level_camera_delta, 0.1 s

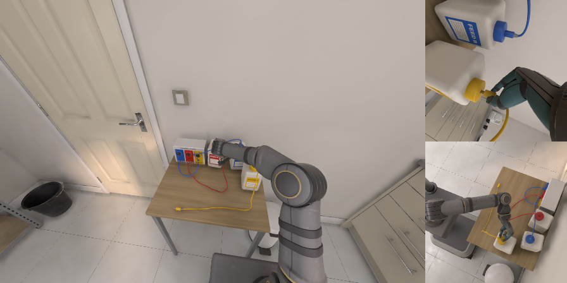R 204 499 478, 75 58 -31, 38 0 92, 3, tips 12 28 104, 13 49 106, 5 38 52. Base. Camera 699, 0 62 78, 100 0 0

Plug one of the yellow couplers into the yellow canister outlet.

R499507500500500500497t505523491i504477490m500500500 B500500500
